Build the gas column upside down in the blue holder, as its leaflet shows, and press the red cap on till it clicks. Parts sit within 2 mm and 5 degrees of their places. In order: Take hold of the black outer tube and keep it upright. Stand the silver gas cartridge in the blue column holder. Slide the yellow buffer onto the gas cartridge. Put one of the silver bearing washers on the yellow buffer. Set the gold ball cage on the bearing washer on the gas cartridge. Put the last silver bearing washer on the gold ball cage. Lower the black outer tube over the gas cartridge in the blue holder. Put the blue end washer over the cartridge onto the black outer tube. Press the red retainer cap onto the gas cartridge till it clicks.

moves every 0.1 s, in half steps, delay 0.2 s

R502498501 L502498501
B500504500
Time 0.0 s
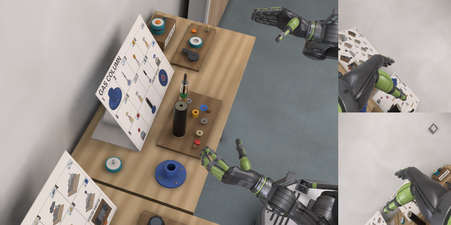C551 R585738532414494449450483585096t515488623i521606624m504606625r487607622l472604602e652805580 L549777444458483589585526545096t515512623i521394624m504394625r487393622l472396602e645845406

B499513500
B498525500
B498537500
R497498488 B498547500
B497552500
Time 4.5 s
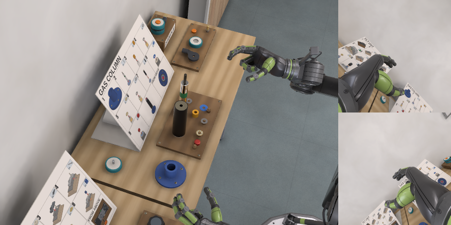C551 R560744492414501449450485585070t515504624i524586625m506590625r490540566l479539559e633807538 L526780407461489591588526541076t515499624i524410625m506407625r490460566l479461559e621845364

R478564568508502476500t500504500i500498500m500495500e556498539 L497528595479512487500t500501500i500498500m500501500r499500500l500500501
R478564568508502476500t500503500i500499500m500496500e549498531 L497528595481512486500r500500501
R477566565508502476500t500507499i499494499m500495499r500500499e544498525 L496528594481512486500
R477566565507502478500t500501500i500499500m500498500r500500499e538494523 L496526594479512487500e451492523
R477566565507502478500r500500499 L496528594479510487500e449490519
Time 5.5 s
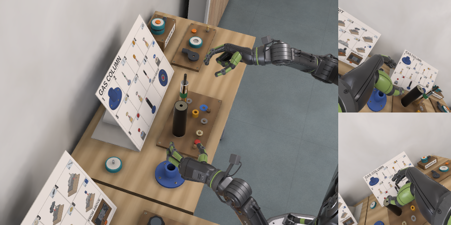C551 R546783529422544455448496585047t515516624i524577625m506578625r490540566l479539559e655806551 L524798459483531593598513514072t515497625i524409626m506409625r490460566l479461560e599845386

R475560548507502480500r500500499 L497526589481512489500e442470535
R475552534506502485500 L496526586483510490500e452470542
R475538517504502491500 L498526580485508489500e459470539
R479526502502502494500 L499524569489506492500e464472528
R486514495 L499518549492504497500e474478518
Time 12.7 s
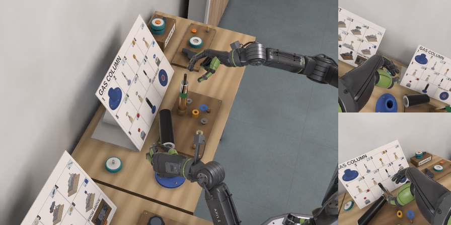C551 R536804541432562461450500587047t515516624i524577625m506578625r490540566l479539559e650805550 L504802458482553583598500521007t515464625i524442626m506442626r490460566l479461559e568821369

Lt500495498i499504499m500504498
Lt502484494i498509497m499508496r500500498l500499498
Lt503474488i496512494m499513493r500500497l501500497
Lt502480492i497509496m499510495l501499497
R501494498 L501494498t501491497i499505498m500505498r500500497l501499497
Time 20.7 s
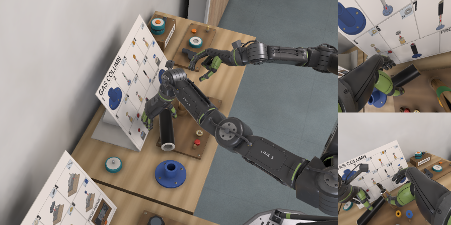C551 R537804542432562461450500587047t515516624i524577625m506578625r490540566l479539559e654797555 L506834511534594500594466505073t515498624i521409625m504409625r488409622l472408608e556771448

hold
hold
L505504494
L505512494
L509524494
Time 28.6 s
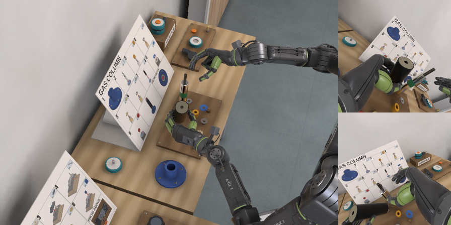C551 R537804542432562461450500587047t515516624i524577625m506578625r490540566l479539559e654797555 L522825510492515599600501508042t515482624i520425625m504426625r487432621l472429609e578825395

L501498496467502501500e442462497
L501500496470502500500
L501500496473500500500
L502500497480500500500
L501500498484500501500t502472493i500518496
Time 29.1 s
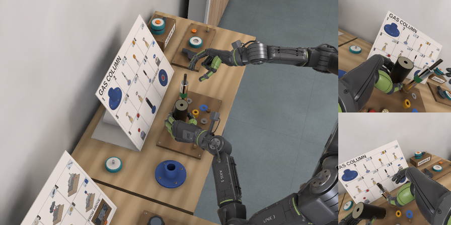C551 R537804542432562461450500587047t515516624i524577625m506578625r490540566l479539559e654797555 L522827509493544590600503507042t516482624i520425625m504426625r487432621l472429609e563816393

L501504498
L501504498497500500500
hold
hold
L501496498
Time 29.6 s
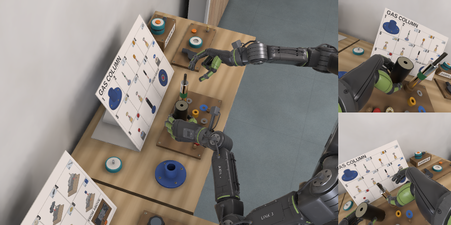C551 R537804542432562461450500587047t515516624i524577625m506578625r490540566l479539559e654797555 L522829509492553585600504507042t515482624i520425625m504426625r487432621l472429609e561813395

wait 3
Lt501485497i500509498m500504499
Lt501500500i500501500m500501500r500501500
Lt500502500i500498500m500498500r500498500l500498500
Lt500504500i500496500m500496500r500495500l500495500
Lt500509500i500489500m500489500r500484500l500485500
Lt500518500i500479499m500482500r500481502l500480499
Lt500514500i500484500r500482501l501484498
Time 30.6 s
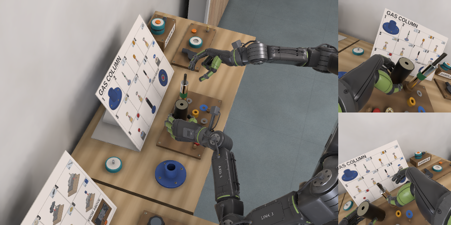C551 R537804542432562461450500587047t515516624i524577625m506578625r490540566l479539559e654797555 L522829509492552585600504507047t515485624i520422626m503424625r487431621l472427609e561813395

Lt500508500i500493500r500487500
L501500498t500501500l500497499
hold
L502496494i501501500l499495498
L501488488e489490492
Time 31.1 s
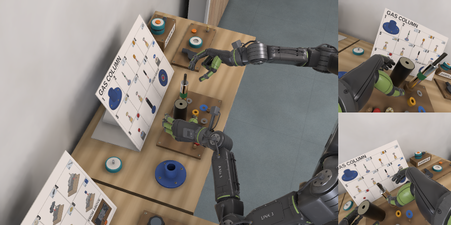C551 R537804542432562461450500587047t515516624i524577625m506578625r490540566l479539559e654797555 L522829509492552585600504507080t515501625i520405626m503406625r487407622l473410609e561813395

L501478481
L503466472
L503458465498500499500
L502452460500498497500
L503454462501498496500
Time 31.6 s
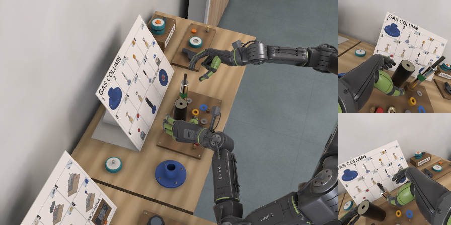C551 R537804542432562461450500587047t515516624i524577625m506578625r490540566l479539559e653797554 L522825506492552585600504507079t515500625i521406626m503406625r487406622l473408608e559812391

L502460470501498496500
L501470478500498497500
L502480487
L500488493e492492497
Le494494498
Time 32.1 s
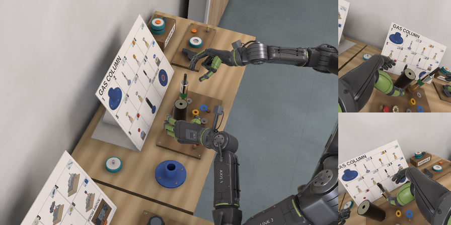C551 R537804542432562461450500587047t515516624i524577625m506578625r490540566l479539559e654797555 L523814497492553584600501509079t515500625i521406626m503406625r487406622l473408608e556808385

hold
hold
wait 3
L501500498501498498500
hold
L503498500500500500500
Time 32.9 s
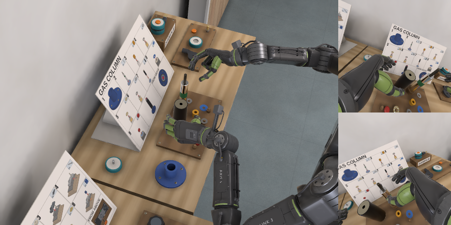C551 R537804542432562461450500587047t515516624i524577625m506578625r490540566l479539559e653797555 L523813496492553584600501509079t515500625i521406626m503406625r487406622l473408608e555807384

hold
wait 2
Lt500503500i500497500m501498500r500507500l500499500
Lt500507500i501492500m502494501r501533491l502517503
Lt500510499i502492500m502490500r502551467l505545491
Lt501509499i502492499m502490500r503544451l507554465
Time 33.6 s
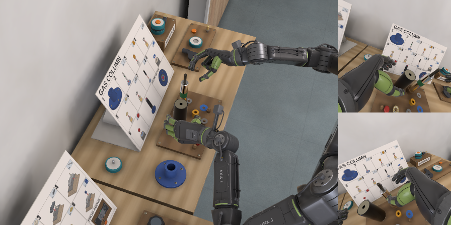C551 R537804542432562461450500587047t515516624i524577625m506578625r490540566l479539559e653797555 L523813496492553584600500509082t515502625i521405626m504405625r487410622l473408608e555807384

Lm501493499r502522455l504534452
Li501497499
hold
Ll501500497
L502500501t499485502i500512501m500512500r500500499l501500496
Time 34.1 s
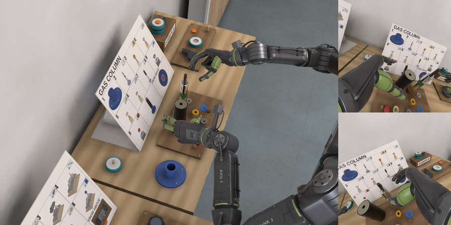C551 R537804542432562461450500587047t515516624i524577625m506578625r490540566l479539559e653797555 L523813496492553584600500509096t516512623i524396625m506394625r490460568l478461564e555807384

L500504507i500512501
L499512519i500512500m500512500
L498518533t500500501i500498500m500500501r500499499l500500499
L498522540t500492501i500516500m500513501
R501498498 L499522542t501493499i500506500m500507500
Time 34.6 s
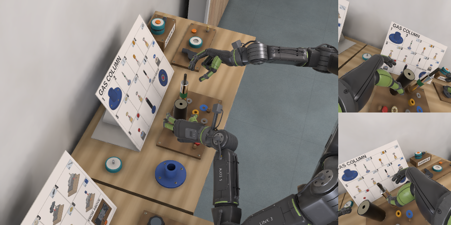C551 R537804542432562461450500587047t515516624i524577625m506578625r490540566l479539559e653797555 L523815499492553584600500509077t515499625i524407626m506405625r490460567l479461560e556808387

L498520536t500499498i500502499m500503499e503504537
L499516529e500500530
L497512520t500505499
L501508513
L501502506
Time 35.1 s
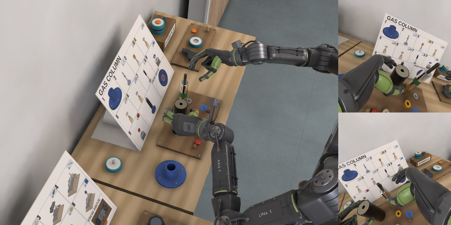C551 R537804542432562461450500587047t515516624i524577625m506578625r490540566l479539559e653797554 L522822510492553584600500509070t515495625i524410625m506410625r490459566l479461559e557810396

L502500501
L501498498
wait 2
Lt500494500i500506500m500505500
hold
Lt500494500i500506500m500505500
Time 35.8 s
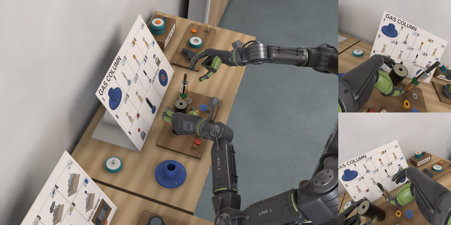C551 R537804542432562461450500587047t515516624i524577625m506578625r490540566l479539559e653797555 L521823512492553584600500509072t515497624i524410625m506410625r490459566l479461559e558811399

Lt500495500i500506500m500505500
Lt500495500i500505500m500505500
Lt500495500i500505500m500505500
Lt500496500i500505500m500505500
Lt500496500i500505500m500505500
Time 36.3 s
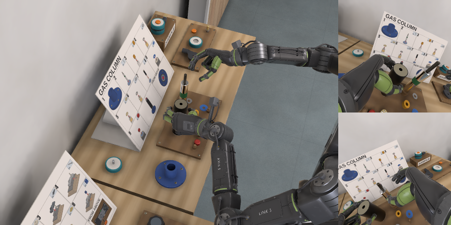C551 R537804542432562461450500587047t515516624i524577625m506578625r490540566l479539559e653797555 L522823512492553584600500509054t515488624i524419625m506418625r490459566l479461559e558811399

Lt500496500i500505500m500505500
Lt500501500i500505500m500505500
Li500505500m500505500
Lt500499500i499500500m500501500
Lt501486499i499503500m500504499r500500499l500500499
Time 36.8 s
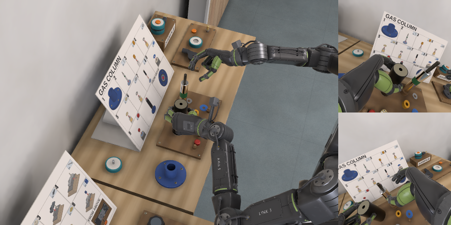C551 R537804542432562461450500587047t515516624i524577625m506578625r490540566l479539559e653797555 L521823512492553584600500509046t515486624i524426625m506424625r490459566l479461559e558811399

Lt502474495i499507498m500508497r500500497l500500497
Lt502469493i499513497m500513496l501500497
Lt502472493i499514497r500500497
L500492497t501472493i499516497m500516496r500500497l501499498
L500484497l500500498
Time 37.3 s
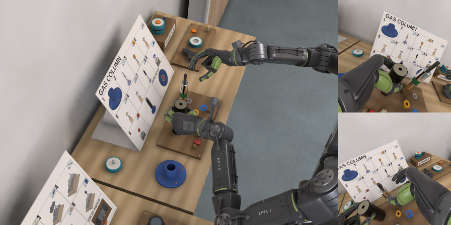C551 R537804542432562461450500587047t515516624i524577625m506578625r490540566l479539559e653797555 L522823512492553584600500509042t516482624i524427625m506425625r490460563l479461557e558811399

L499468492t502471493r500500497l500500498
L495450479i498514497m499515495r500500497l500500498
L488444459
L481450439t505471493r500499497l500499498e476474448
L475462422e479470427
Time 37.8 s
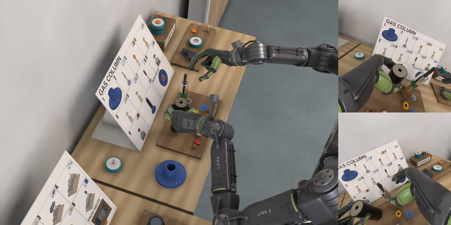C551 R537804542432562460450500587047t515516624i524577625m506578625r490540566l479539559e653797555 L521817510492553584600500509041t513483624i524428625m507425626r490460560l479460554e556809397

L469470410e485470415
L468476405r499499499l500499499e491468407
L469478403e497462406
L468476405e503454405
L468476405r500498499l500499499e509448407
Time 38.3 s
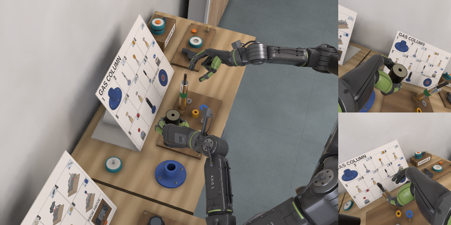C551 R537804542432562461450500587047t515516624i524577625m506578625r490540566l479539559e654797555 L513807486492553584600500509041t514483624i523428625m506425625r490459557l478459552e552801377

R498502496 L469478403e513442411
R492508491 L469478403e517436413
R482516487 L468478405e522432419
R471524482 L468476405e527424423
R467528478 L470476409
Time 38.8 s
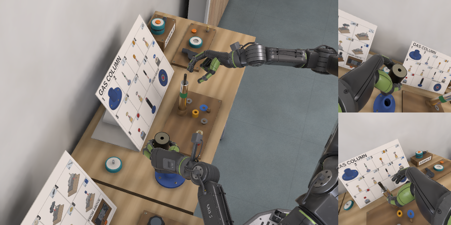C551 R535805540432562460450500586047t515516624i524577625m506578625r490540566l479539559e652798554 L504802459492553584600500509040t515482624i523429625m506426625r490457556l478458551e555787351

R470526480 L474478414
R478518486 L479482427
R487512491 L485484449
R495506496 L490488466
R500502500 L495492479
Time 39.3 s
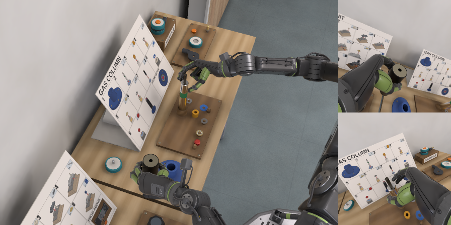C551 R527812535432562460450500586047t515516624i524577625m506578625r490540566l479539559e645802548 L496797437492553584600500509040t515482624i523429625m506426625r490457556l478458551e563767334

Re499494504 L498494489
hold
Lt505471492
L504496501
hold
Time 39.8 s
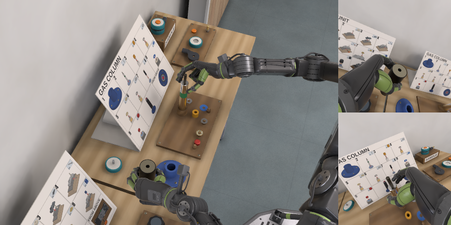C551 R526813535432562461450500587047t515516624i524577625m506578625r490540566l479539559e644802548 L494796433492553584600500509040t515482624i523429625m506426625r490457556l478458551e565762331

hold
hold
R505498504 L506494502
Lt502472492
hold
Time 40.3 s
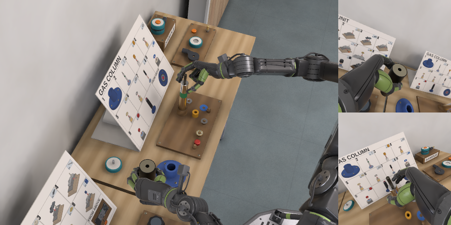C551 R526813535432562461450500587047t515516624i524577625m506578625r490540566l479539559e644802548 L495796433492553584600500509040t516482624i523428625m506426625r490457556l478458551e565762331

hold
Rt500505500i500495500m500495500
hold
Rt500505500i500495500m500495500
Rt500504500i500495500m500495500
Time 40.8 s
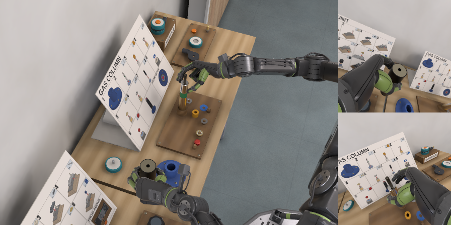C551 R526813535432562461450500587043t515518624i524575625m506575625r490540566l479539559e644802548 L495796433492553584600500509040t516482624i523428625m506426625r490457556l478458551e565762331

Rt500504500i500495500m500495500
Rt500504500i500495500m500495500
Rt500504500i500495500m500495500
Rt500504500i500495500m500495500
Rt500505500i500495500m500495500
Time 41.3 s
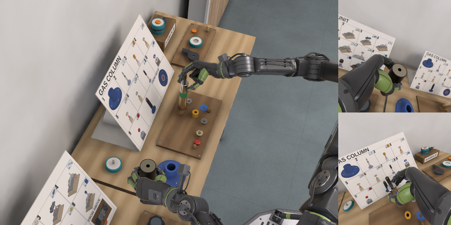C551 R526813535432562461450500587029t515524624i524568625m506568625r490540566l479539559e644802548 L495796433492553584600500509040t516482624i523428625m506426625r490457556l478458551e565762331

Rt499500500i500494500m500499500
Rt500506499i500497499m500497499
Rt501516496i499494498m500493497r500500498l500500498
Rt502526492i498490496m500489495r500500497
Rt503527491i498488496m500488495l501500497
R503492500t503527491i498487496m500486495r500500497
R503484500r500500497l501501497
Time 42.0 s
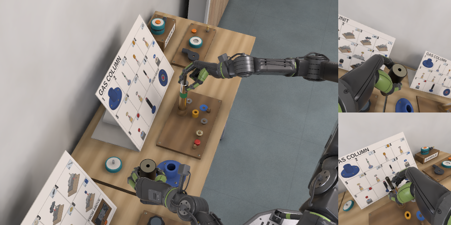C551 R526813535432562461450500587022t515527624i524563626m506564625r490540564l479539558e644802548 L495796433492553584600500509040t516482624i523428625m506426625r490457556l478458551e565762331

R503468500
R504450501r500500497l500500498
R502440497m499487494r500500497l500500498 Lt502472493i499513497
R501440486500498500500
R497448463500494500500
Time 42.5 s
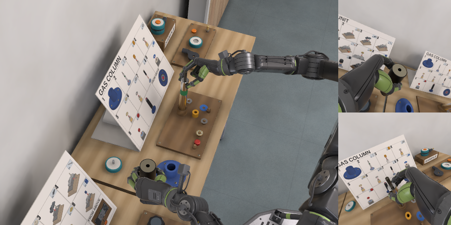C551 R526808535432562461450500587021t515527625i524562626m507564626r490540560l479540554e643800549 L495796433492553584600500509040t516482624i523428625m506426625r490457556l478458551e565762331

R492462437500492500500r500501498l500501498e464490491
R487476419500490500500e459498482
R487486409500490500500e456506473
R487494403501488498500r499501499l500501499e453508466
R485494405503488500500e453506463
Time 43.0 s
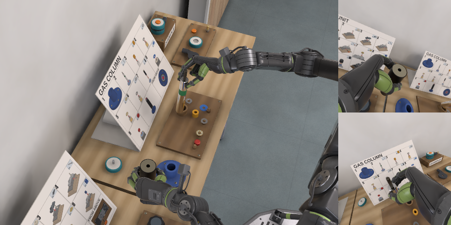C551 R524797522434562457445500584021t515527625i524562625m507564625r491541557l479541552e635797548 L495796433492553584600500509040t515482624i523428625m506425625r490457556l478458551e565762331

R487494403502488501500e452504460
R487494403500488500500t504527491r500502499e453502456
R485494405501488498500e453500453
R487494406500490500500e453498453
R489496410500490500500
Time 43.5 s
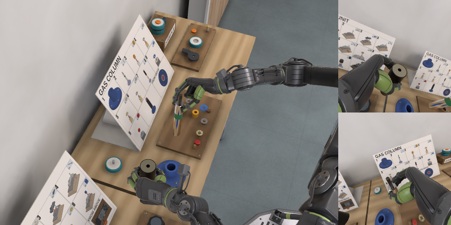C551 R519796495440563451436500577021t515527625i524562625m507564625r490542556l478542551e622799537 L495796433492553584600500509040t515482624i523429625m506425625r490457556l478458551e565762331

R489498417500490500500
R491504434500492500500
R496512455500494500500
R499514477
R503512492
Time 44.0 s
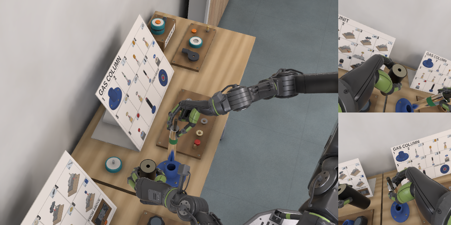C551 R515797471446564446430500571021t515527625i524562625m507564625r490543556l478542551e612799525 L495796433492553584600500509040t515482624i523429625m506425625r490457556l478458551e565762331

R506508499500500500500
Rt505527490
hold
hold
hold
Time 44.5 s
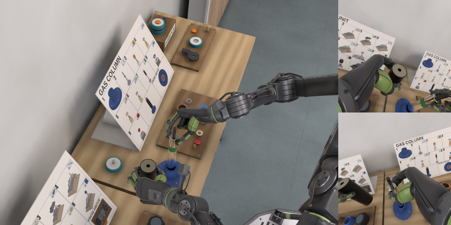C551 R515800468446564445429500570021t515527625i524562626m507564625r490543556l478542551e612801522 L495796433492553584600500509040t515482624i523429625m506425625r490457556l478458551e565762332

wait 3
R502498504
R502502504
R502502504
R502502504
R502506504
